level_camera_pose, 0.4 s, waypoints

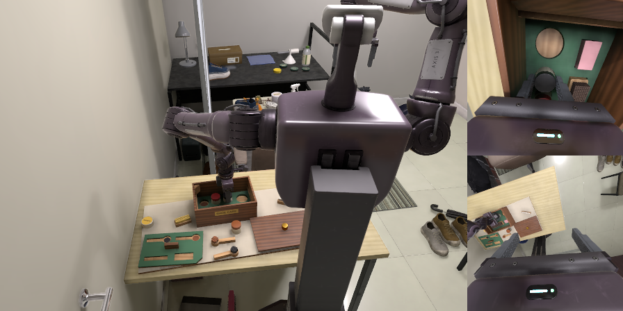R 405 421 1097, 0 100 0, 100 0 -10, 110. L -63 1023 1066, 0 100 0, 16 0 -99, 43. Base. Camera 1878, -2 60 80, 100 3 0
R601605524500600500600500490110 L484756516500600500516500401043 B500500500

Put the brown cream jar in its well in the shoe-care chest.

L484756516500600500515500401056
